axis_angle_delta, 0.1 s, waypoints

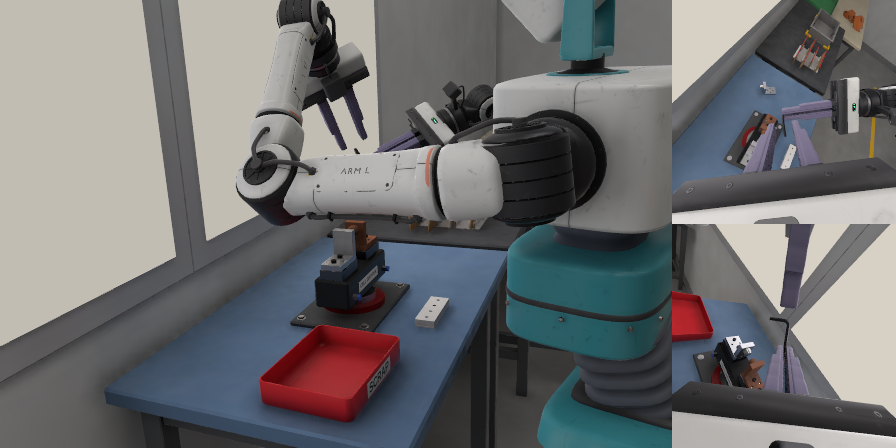R 506 -96 1130, 62 68 -39, 77 -44 46, 4. L 494 -34 1196, 14 -59 -80, -62 -68 39, 30. Base. Camera -205 858 1355, 62 -74 -27, -78 -63 -6

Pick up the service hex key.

right position: 0.0 0.1 0.0; rotation: -0.73 0.66 -0.18 0.1; gripper: 0.0
left position: -0.1 0.1 0.1; rotation: -0.94 -0.29 -0.20 0.4
base: 0.1 0.0 -6.3
